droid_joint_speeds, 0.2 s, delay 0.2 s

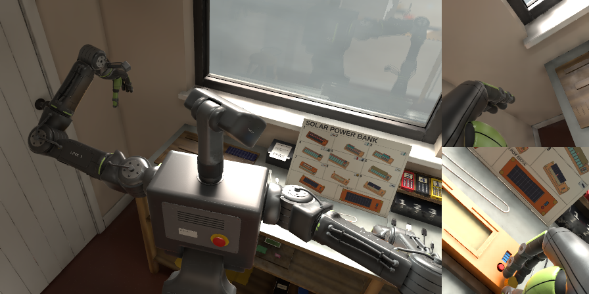R joints 74 126 -110 118 84 -19 -5, 219 -532 49, 1 -2 -100, 100 -7 1, 8, tips 15 36 125, 24 57 125, 6 59 125, -10 43 56, -22 42 51. L joints 114 83 -71 102 90 -96 18, 400 445 395, 0 0 -100, -100 0 0, 96, tips 15 12 123, 21 -106 124, 4 -106 125, -13 -107 122, -28 -104 102. Torso joints 389. Base. Camera -556 -154 1006, 77 17 -62, 24 -97 3

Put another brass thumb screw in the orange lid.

[0.77, 0.19, -0.32, 0.29, -1.13, -0.87, 1.32, 1.00, -0.001, 0.009, -0.003, -0.001, -0.007, -0.002, 0.000, 0.000, 0.000, 0.000, 0.000, 0.000, 0.000, 0.000, 0.000, 0.00, 0.00, 0.00, 0.00, 0.00, 0.00, 0.00, 0.00, 0.000, 0.000, 0.000, 0.000, 0.000, 0.000, 0.000, 0.000, 0.000, 0.000, 0.000, 0.000, 0.000, 0.000, 0.000, 0.000, 0.000, 0.000, 0.00]
